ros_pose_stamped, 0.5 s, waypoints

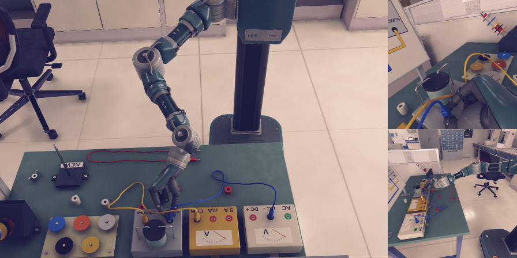R 791 -253 72, 71 27 -65, 42 -91 7, 0, tips 14 37 123, 20 57 125, 7 45 63, -10 43 56, -22 42 51. Base. Camera 1321 -96 1039, -66 -9 -75, -9 100 -4
pose: {position: {x: 0.7912, y: -0.2534, z: 0.0724}, orientation: {x: -0.884, y: -0.209, z: -0.413, w: 0.057}}
gripper: {position: 0.0000}
thumb: {thumb_x: 0.0142, thumb_y: 0.0372, thumb_z: 0.1235}
index: {index_x: 0.0197, index_y: 0.0569, index_z: 0.1254}
middle: {middle_x: 0.0066, middle_y: 0.0453, middle_z: 0.0630}
ring: {ring_x: -0.0104, ring_y: 0.0426, ring_z: 0.0563}
little: {little_x: -0.0223, little_y: 0.0418, little_z: 0.0513}
base: {forward: 0.0000, left: 0.0000, turn_left: 0.000}

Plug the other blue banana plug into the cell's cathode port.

pose: {position: {x: 0.7901, y: -0.2532, z: 0.0517}, orientation: {x: -0.886, y: -0.209, z: -0.410, w: 0.056}}
gripper: {position: 0.0002}
thumb: {thumb_x: 0.0205, thumb_y: 0.0738, thumb_z: 0.1041}
index: {index_x: 0.0236, index_y: 0.0208, index_z: 0.1033}
middle: {middle_x: 0.0066, middle_y: 0.0453, middle_z: 0.0632}
ring: {ring_x: -0.0104, ring_y: 0.0436, ring_z: 0.0555}
little: {little_x: -0.0212, little_y: 0.0409, little_z: 0.0510}
base: {forward: -0.0006, left: 0.0004, turn_left: 0.000}
